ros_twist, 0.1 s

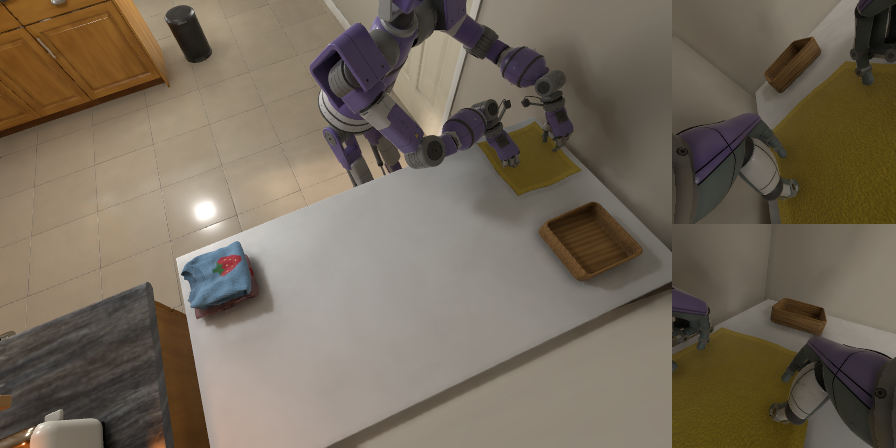R 467 177 830, 23 30 -93, 89 -46 7, 22, tips 15 21 124, 15 72 125, 7 44 74, -10 40 65. L 547 328 829, 13 11 -98, -88 47 -7, 22, tips 15 -21 125, 15 -72 125, 6 -44 75, -10 -40 66. Base. Camera 565 -756 1833, -37 30 -88, 75 66 -9

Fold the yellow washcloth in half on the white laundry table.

right_twist: {linear: {x: 0.000, y: 0.001, z: -0.030}, angular: {x: 0.00, y: 0.00, z: -0.09}}
right_gripper: {position: 0.023}
right_thumb: {thumb_x: 0.000, thumb_y: 0.000, thumb_z: 0.000}
right_index: {index_x: 0.000, index_y: 0.000, index_z: 0.000}
right_middle: {middle_x: 0.000, middle_y: 0.000, middle_z: 0.000}
right_ring: {ring_x: 0.000, ring_y: 0.000, ring_z: 0.000}
left_twist: {linear: {x: -0.001, y: -0.003, z: -0.022}, angular: {x: -0.09, y: 0.00, z: 0.08}}
left_gripper: {position: 0.022}
left_thumb: {thumb_x: 0.000, thumb_y: 0.000, thumb_z: 0.000}
left_index: {index_x: 0.000, index_y: 0.000, index_z: 0.000}
left_middle: {middle_x: 0.000, middle_y: 0.000, middle_z: 0.000}
left_ring: {ring_x: 0.000, ring_y: 0.000, ring_z: 0.000}
cmd_vel: {linear: {x: 0.000, y: 0.000}, angular: {z: 0.00}}
